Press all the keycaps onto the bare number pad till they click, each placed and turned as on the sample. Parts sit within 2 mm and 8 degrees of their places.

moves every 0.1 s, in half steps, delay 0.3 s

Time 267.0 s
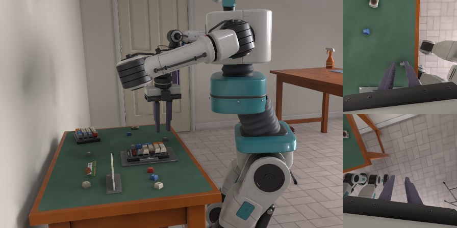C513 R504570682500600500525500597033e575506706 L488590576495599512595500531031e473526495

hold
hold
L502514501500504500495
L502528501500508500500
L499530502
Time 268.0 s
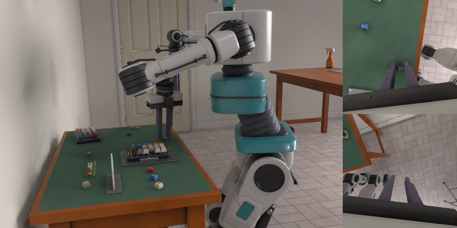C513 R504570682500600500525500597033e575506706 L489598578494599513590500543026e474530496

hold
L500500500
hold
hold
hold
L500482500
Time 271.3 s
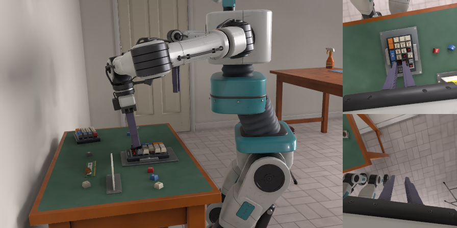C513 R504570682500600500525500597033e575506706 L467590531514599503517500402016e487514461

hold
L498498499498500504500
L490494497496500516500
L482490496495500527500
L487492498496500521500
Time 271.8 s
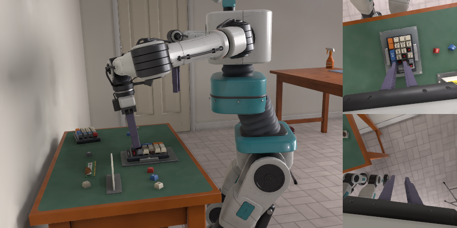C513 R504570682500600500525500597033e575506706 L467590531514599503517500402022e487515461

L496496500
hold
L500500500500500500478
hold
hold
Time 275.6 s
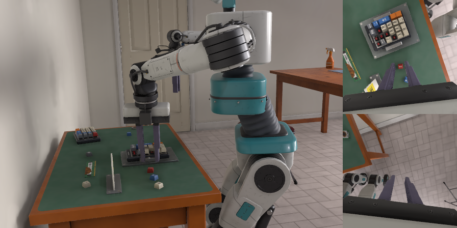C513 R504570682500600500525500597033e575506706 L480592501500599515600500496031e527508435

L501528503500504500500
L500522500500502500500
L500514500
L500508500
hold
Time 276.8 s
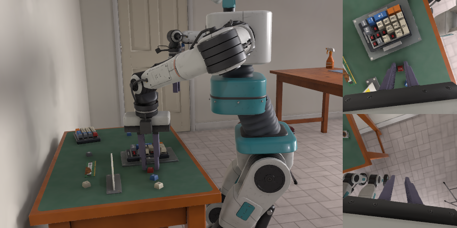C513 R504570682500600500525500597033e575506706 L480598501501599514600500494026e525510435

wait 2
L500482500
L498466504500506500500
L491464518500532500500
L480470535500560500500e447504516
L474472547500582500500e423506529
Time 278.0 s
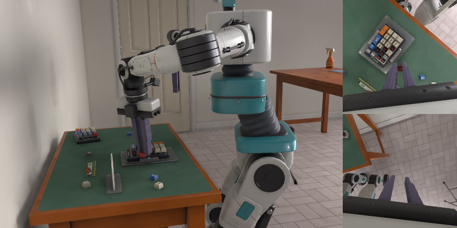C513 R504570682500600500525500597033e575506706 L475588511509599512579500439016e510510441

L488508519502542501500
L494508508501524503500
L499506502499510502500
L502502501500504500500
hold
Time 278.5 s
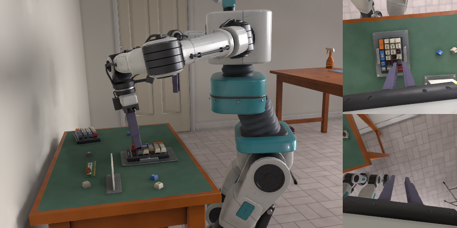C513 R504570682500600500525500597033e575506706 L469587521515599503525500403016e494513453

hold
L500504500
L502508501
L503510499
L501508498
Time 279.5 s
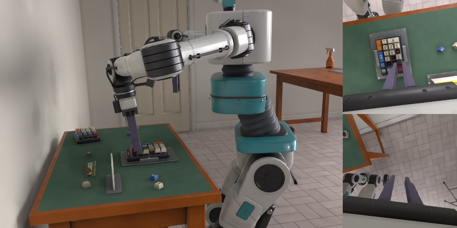C513 R504570682500600500525500597033e575506706 L469590522514599503517500402016e493514454

L497498501499500502500
L489494499496500516500
L481490497495500529500
L486492497496500521500
L494496499
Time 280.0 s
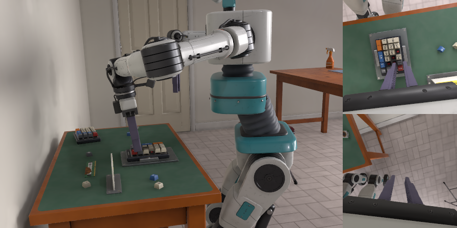C513 R504570682500600500525500597033e575506706 L469590522514599502518500402022e493514454

hold
L500500500500500500478
hold
hold
hold
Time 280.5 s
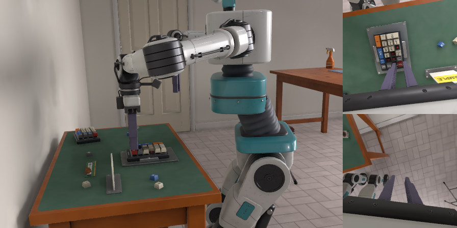C513 R504570682500600500525500597033e575506706 L466589521500600500517500402022e494513453

hold
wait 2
L500504500
L500510500e501498498
L500516500e501500498
L500518500e500504500
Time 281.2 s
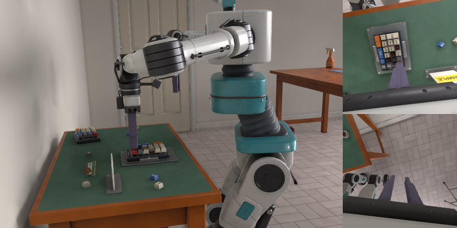C513 R504570682500600500525500597033e575506706 L466589521500600500517500402000e494513453

L500518500e500506500
L501522498e501506498
L501524498
L503526499
hold
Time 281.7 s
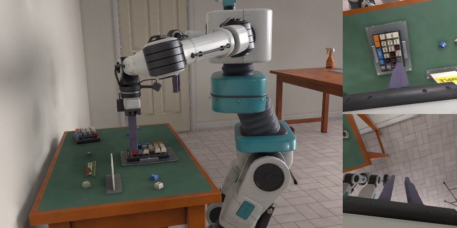C513 R504570682500600500525500597033e575505706 L466591522500600500517500402000e494513453

hold
L503504499
L501486503501500498531
L498476530501500498500
L491474563501500498500
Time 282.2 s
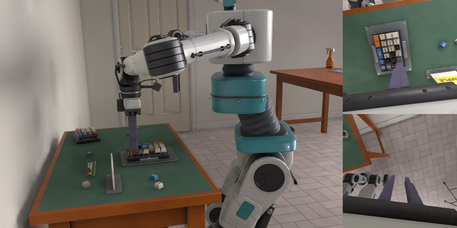C513 R504570682500600500525500597033e575506706 L466591522499600500517500402000e494513453

L486484591500498496500
L482490607501498494500e429504592
L483494614501500494500e434502601
L484496613503500495500e445502600
L484500613503498495500
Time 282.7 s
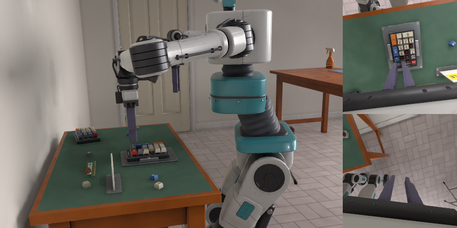C513 R504570682500600500525500597033e575506706 L464586537503600500518500402025e485513462

L483502614503498495500
L483508614
L484514613502500496500
L484516613503498495500
L483516610504498496500e501506606
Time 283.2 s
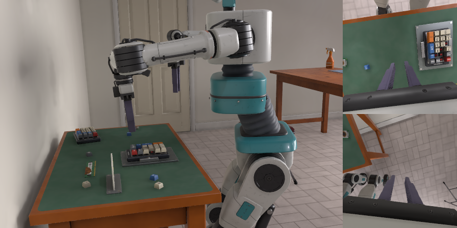C513 R504570682500600500525500597033e575506706 L460586565509600501519499402031e471515491

L486516591
L486514567503500499500
L492514538
L496514518
hold
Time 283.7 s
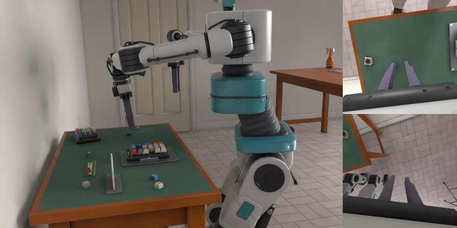C513 R504570682500600500525500597033e575506706 L456589594514599502520499402031e470517521

hold
hold
hold
L497514501500494500495
L496528503500492500500
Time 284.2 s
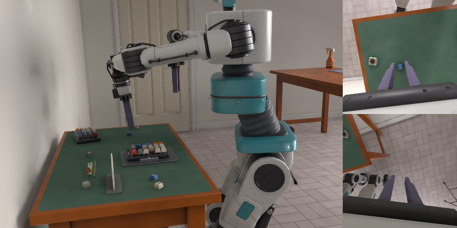C513 R504570682500600500525500597033e575506706 L456592599514599503520500402031e472519527

L499530502500494500500
L500522500
L498514499
L500508500
L500504500
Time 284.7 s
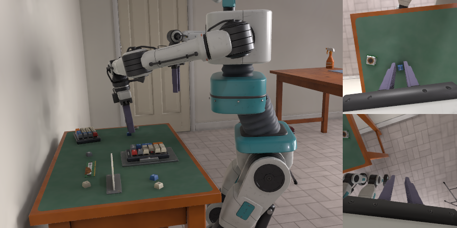C513 R504570682500600500525500597033e575506706 L455597600514599503524500403026e472521528

hold
L500500500500500500488
hold
hold
hold
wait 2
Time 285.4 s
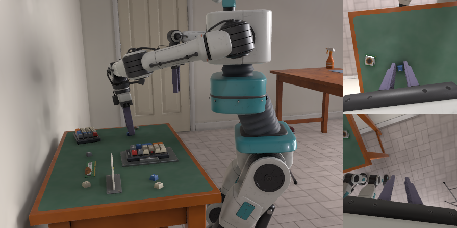C513 R504570682500600500525500597033e575506706 L455599600514599503524500403026e472522528

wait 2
L498482499
L500468496500494500500
L505472476500470500500
L510484454501442498500e488494422
L510488436501420498500e490492399
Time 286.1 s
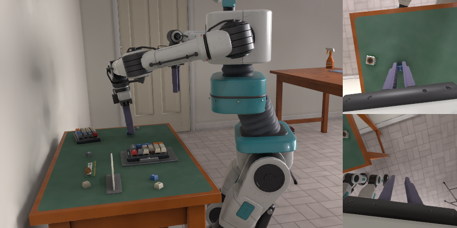C513 R504570682500600500525500597033e575506706 L455596600514599503525500403016e472522528

L514488427500410500500e498498392
L516490423498406499500e506502398
L514490422499406497500e514500402
L514488424501404498500e519498409
L514490422499404497500e524496411
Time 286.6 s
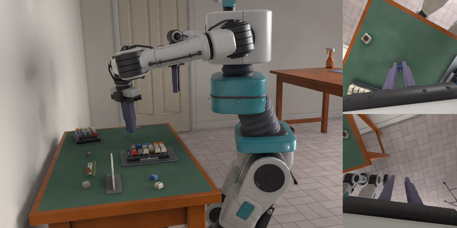C513 R504570682500600500525500597033e575506706 L458591584508599512578501438016e470520507

L514490420499406497500
L514490420499406497500
L514490420499404497500
L514490418498404499500
L514492418498406499500
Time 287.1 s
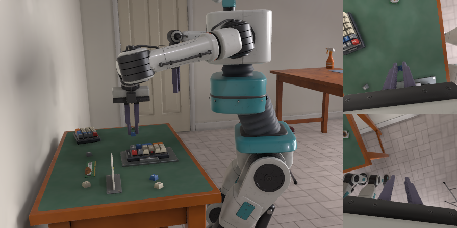C513 R504570682500600500525500597033e575506706 L461588563496599515597501522016e475519481

L514496418499406497500e537490445
L515498416501404498500
L515498420500406500500
L513504435498420499500
L508508453499438497500
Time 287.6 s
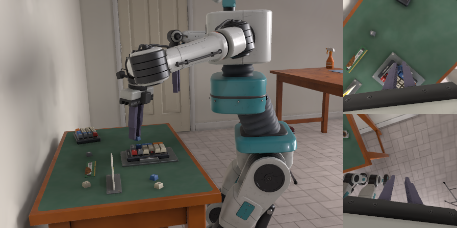C513 R504570682500600500525500597033e575506706 L465586540487599507543500590016e485518463

L505510471498460499500
L502508487498478499500
L502504496500490500500
hold
hold
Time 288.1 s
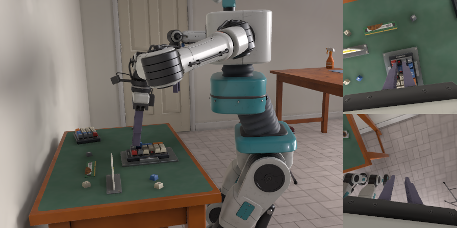C513 R504570682500600500525500597033e575506706 L467588527485599498485500599016e493519455

hold
L499504502
L497508501
L498510499
L500508500
L500506500
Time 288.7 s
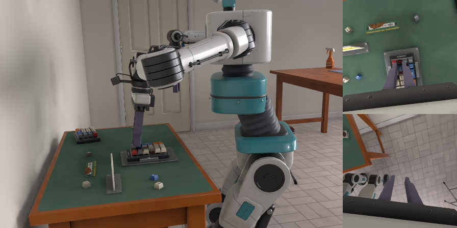C513 R504570682500600500525500597033e575506706 L467588527485599498483500598016e493519455

L500504500500500500506
hold
hold
hold
L502498501499500497500
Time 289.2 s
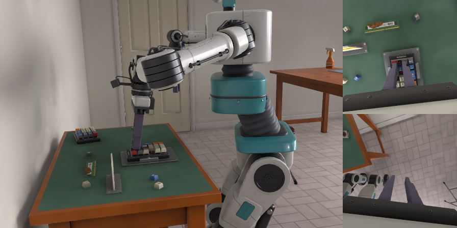C513 R504570682500600500525500597033e575506706 L467590526486599497483500598016e493520455

L510494503504500484500
L516490504505500471500
L513492502504500479500
hold
hold
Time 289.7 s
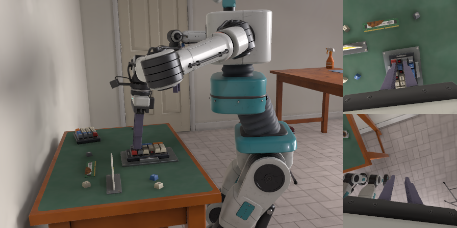C513 R504570682500600500525500597033e575506706 L468590527488599497483500599022e493520455

L500500500500500500478
hold
hold
hold
hold
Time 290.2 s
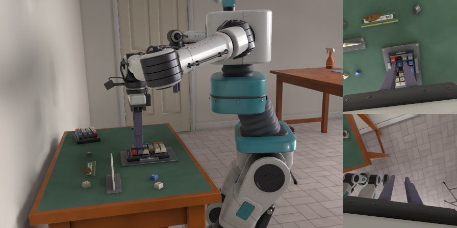C513 R504570682500600500525500597033e575506706 L470589527500600500483500599022e492519455

L500504500
L500510500
L500516500
L500518500
L500518500
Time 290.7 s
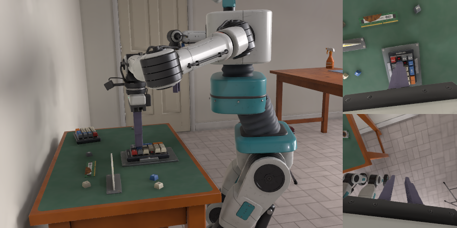C513 R504570682500600500525500597033e575506706 L469589527500600500483500599000e492519456

L500522500
L500524500
hold
L501526498
L501526498501498498500
hold
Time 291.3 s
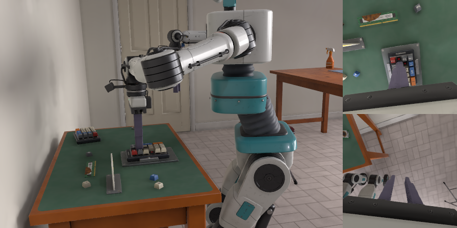C513 R504570682500600500525500597033e575506706 L470591527499600500483500599000e493520456

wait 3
L501504498e500496500
L501486494500504500531e503486495
L510476467501518503500e528478471
L519476436501536507500e562472444
L527488406500548509500e598466424
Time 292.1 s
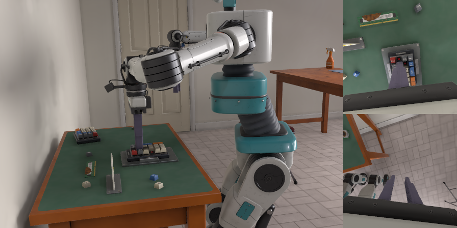C513 R504570682500600500525500597033e575506706 L470591527500600500482500598000e492520456

L531498390499554511500
L533508385502558510500
L533514389502558510500
L528516409503548508500
L522516430502538505500
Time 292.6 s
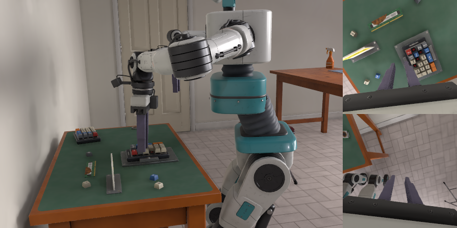C513 R504570682500600500525500597033e575506706 L474587511495600501511500599030e513512440

L513516457500526504500
L504514479501514503500
L501508494500506500500
hold
hold
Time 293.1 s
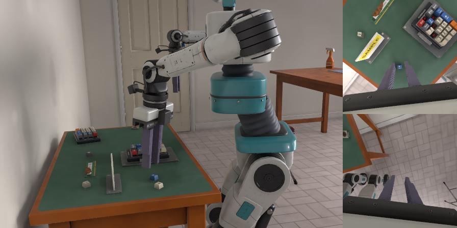C513 R504570682500600500525500597033e575506706 L481591486488599508554500584031e542501433

L499516502500500500495
L499530502
L499530502
L500522500
L500514500
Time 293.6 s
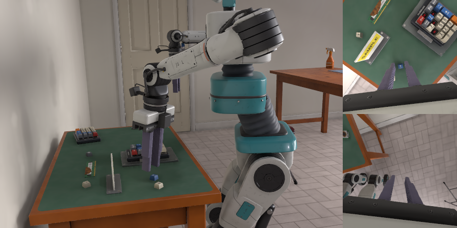C513 R504570682500600500525500597033e575506706 L481592485488599508557500582031e542501433

hold
L502502501
L502502501500498500488
hold
L500500500500500500500
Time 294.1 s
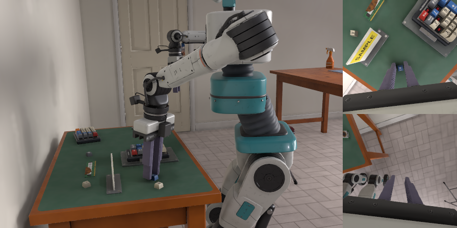C513 R504570682500600500525500597033e575506706 L481598485488599508557500582026e540502433

hold
hold
L500482500
L497466505500498500500
L489468530500486500500
L480476557500472500500
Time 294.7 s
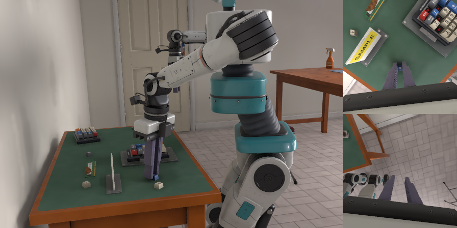C513 R504570682500600500525500597033e575506706 L481598486488599508556500583016e540502433

L471478580500462500500
L469476589500458500500
L469474594500456500500
L468478596500454500500e374534555
L468486596500454500500
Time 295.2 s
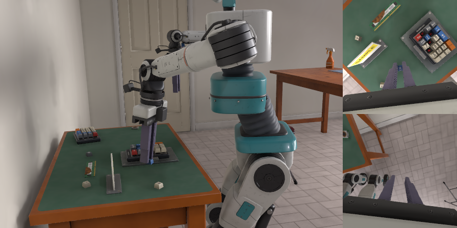C513 R504570682500600500525500597033e575506706 L477590499487599505536500593016e530506434

L469494594500456500500
L476502580502462501500
L482506558502472501500
L490508533502482501500
L495510515502488501500
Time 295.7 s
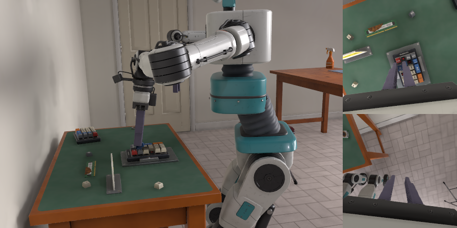C513 R504570682500600500525500597033e575506706 L469586523486599499499501600016e498517450

hold
hold
hold
L498504499
L497510501
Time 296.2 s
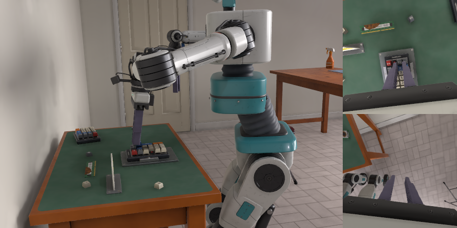C513 R504570682500600500525500597033e575506706 L466588531485599498482500598016e489520459

L498510499
L500508500
hold
L500502500500500500506
L500502500
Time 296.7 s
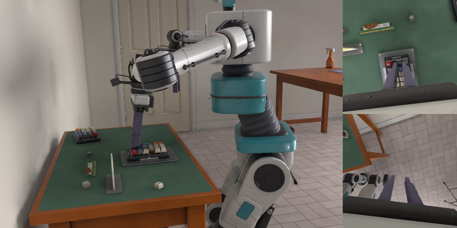C513 R504570682500600500525500597033e575506706 L466589531485599498483500598016e490521459

hold
hold
hold
hold
L502498501499500497500
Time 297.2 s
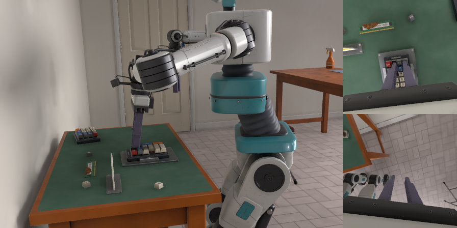C513 R504570682500600500525500597033e575506706 L466590531485599498483500598020e490521459

L510494503502500483500
L516490504505500471500
L513492502505500480500
hold
hold
L499500502500500500478
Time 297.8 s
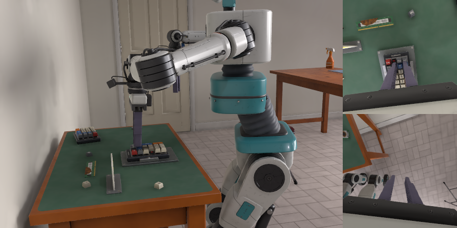C513 R504570682500600500525500597033e575506706 L468589531494600499482500598022e489521459

hold
L500500500
hold
hold
L500506500
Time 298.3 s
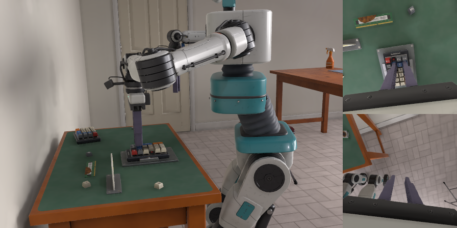C513 R504570682500600500525500597033e575506706 L469589532500600500483500598014e489520459

L500510500
L500514500
L500516500
L500518500
L500522500
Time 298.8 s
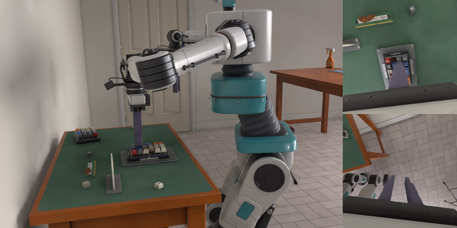C513 R504570682500600500525500597033e575506706 L469590532500600500483500598000e489521459

L500524500
L500526500
hold
hold
L500504500
L498484495501498498531
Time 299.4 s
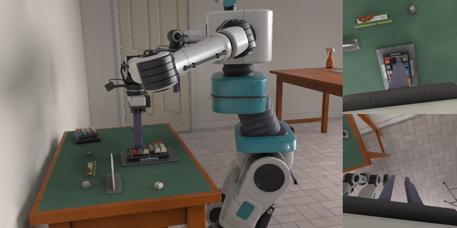C513 R504570682500600500525500597033e575506706 L469591532499600500483500598000e490521459

L483464471500492500500e513474479
L465454440498486504500e528462462
L451454415499480506500
L441456399499476506500
L438454393496476507500
L438456393496476507500
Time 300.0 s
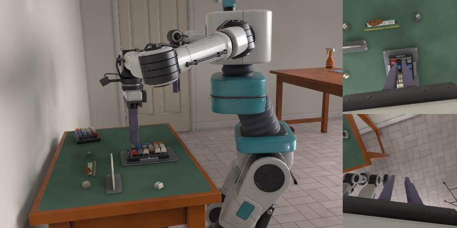C513 R504570682500600500525500597033e575506706 L466586527499600500479500598015e492517455

L438470393496476507500
L439492393495476506500
L446536403495478506500
L452574418495478506500
L463580435496480504500
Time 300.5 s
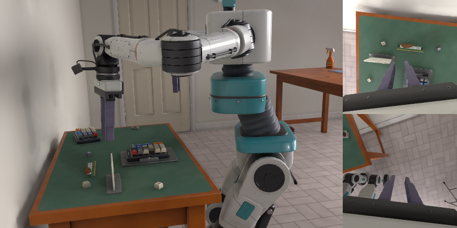C513 R504570682500600500525500597033e575506706 L448573497493600497456499590031e505511445

L473566455496484504500
L486546475497490505500
L492530489498496504500
L497514496499498502500
hold
